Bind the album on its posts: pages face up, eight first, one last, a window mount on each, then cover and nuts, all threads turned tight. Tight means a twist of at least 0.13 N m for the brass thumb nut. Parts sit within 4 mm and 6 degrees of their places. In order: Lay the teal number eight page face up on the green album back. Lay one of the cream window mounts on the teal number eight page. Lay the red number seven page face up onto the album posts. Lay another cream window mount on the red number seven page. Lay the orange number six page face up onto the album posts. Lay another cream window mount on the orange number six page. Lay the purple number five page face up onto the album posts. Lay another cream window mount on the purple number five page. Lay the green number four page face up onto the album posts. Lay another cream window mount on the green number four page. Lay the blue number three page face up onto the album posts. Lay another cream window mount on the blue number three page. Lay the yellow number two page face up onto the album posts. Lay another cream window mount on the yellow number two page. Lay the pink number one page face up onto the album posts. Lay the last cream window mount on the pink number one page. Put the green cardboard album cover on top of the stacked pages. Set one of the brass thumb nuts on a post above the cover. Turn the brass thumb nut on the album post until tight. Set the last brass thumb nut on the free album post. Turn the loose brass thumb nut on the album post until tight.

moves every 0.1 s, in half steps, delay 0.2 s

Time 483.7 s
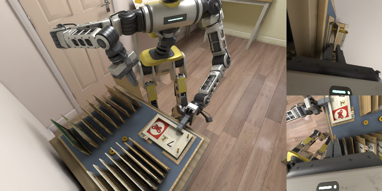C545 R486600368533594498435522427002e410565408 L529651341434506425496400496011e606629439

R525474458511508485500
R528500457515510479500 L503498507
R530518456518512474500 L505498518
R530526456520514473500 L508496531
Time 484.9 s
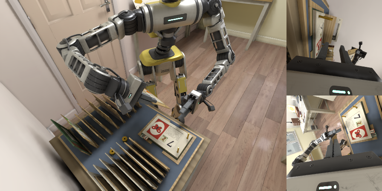C545 R505604339577562518447576462002e423574390 L531636352429495430504400502037e616629445

R521516464515512479500 L486466503481518524500e495486465
R514510475511508485500 L489466504483518524500e493486464
R509506486507504491500 L490466502483518522500e485490467
R504504494 L489468504481518522500
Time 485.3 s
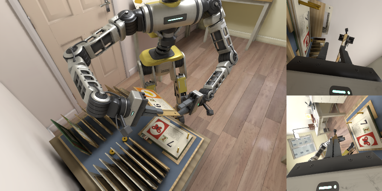C545 R509608332587547518458587476002e428579386 L529629352423474442523404514037e615626438

L490470506483518522500
L493476505487514516500
L494484502491508510500
hold
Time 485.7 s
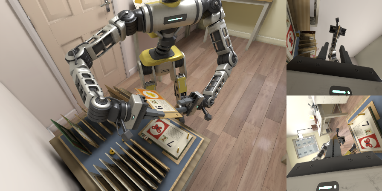C545 R510608331587545518459588478002e429580385 L527623353422456456539410521037e610625432

hold
hold
L494496496
L488490492
L478482487
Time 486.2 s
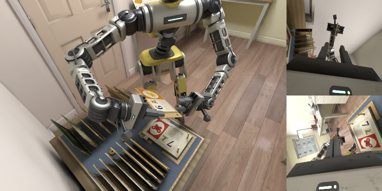C545 R510608331587545518459588478002e429580385 L526622353422453458541412523037e609625431

L470480484
L473482485
L483486489
hold
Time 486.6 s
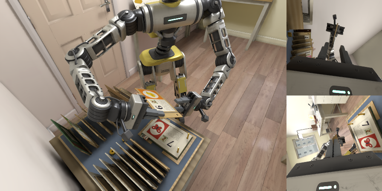C545 R510608331587545518459588478002e429580385 L521618350422453458541412523037e605624428

L497498499
hold
L500500500500500500464
hold
